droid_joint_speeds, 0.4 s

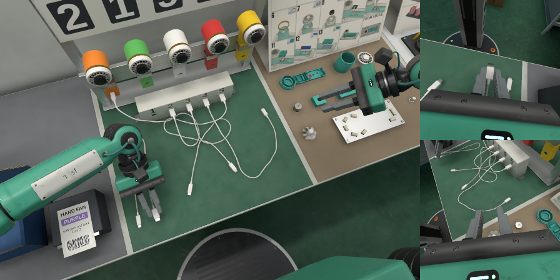R joints 88 91 -85 122 -52 56 -50, 469 -329 180, 26 72 -64, 94 -34 -1, 27. L joints 91 42 -107 109 -50 94 -114, 380 175 55, -75 -4 -66, -5 100 0, 15. Torso joints 539. Base. Camera 253 84 766, 34 -15 -93, -34 -94 3

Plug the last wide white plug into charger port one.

[0.00, 0.00, 0.00, 0.01, 0.00, 0.00, 0.00, 0.76, 0.09, 0.14, -0.02, 0.06, 0.08, -0.18, 0.19, 1.00, 0.002, 0.000, 0.000, 0.000]
